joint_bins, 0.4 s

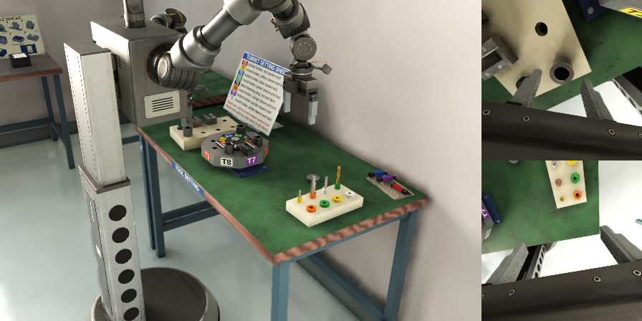R joints -18 137 10 128 -50 25 150, 383 -424 353, 0 0 -100, 0 -100 0, 110. L joints 90 37 -120 138 -68 -22 -39, 332 253 111, 0 0 -100, -73 -69 0, 60. Torso joints 811. Base. Camera -513 -1501 889, 48 75 -45, 84 -54 0

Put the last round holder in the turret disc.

128 128 128 128 128 128 128 255 109 128 127 111 134 115 112 138 128 128 128 128
